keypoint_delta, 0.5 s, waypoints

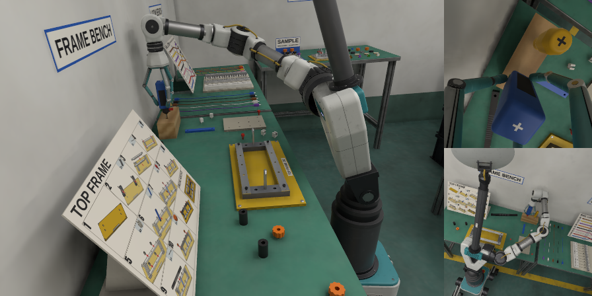R -260 382 1168, 0 100 0, 100 0 3, 46, tips 0 -28 199, 26 14 200, -26 14 199. Base. Camera 510, -3 46 89, 100 7 0

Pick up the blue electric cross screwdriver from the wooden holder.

R500498500519500500481500499t500511496i482490494m517491495 B500500500
